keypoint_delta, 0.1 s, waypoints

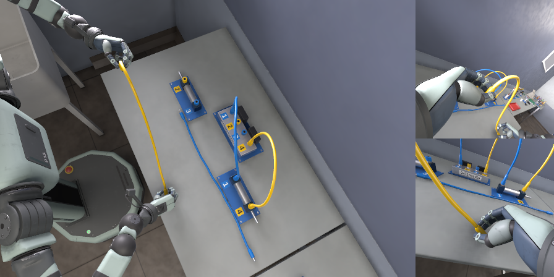R -105 985 117, -7 85 52, 99 -1 15, 16, tips 13 25 104, 20 53 105, 5 54 106, -9 34 56. L -224 694 453, 34 3 -94, -94 0 -34, 8, tips 14 -30 105, 20 -51 105, 6 -50 105, -8 -36 47. Base. Camera 1009, 4 95 31, 100 -5 0

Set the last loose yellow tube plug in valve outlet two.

R500499499496498501504498503t500500500i500500500r500500500 L500500500507501502491501496t502483494i498509497m499507497r500501501 B500500500
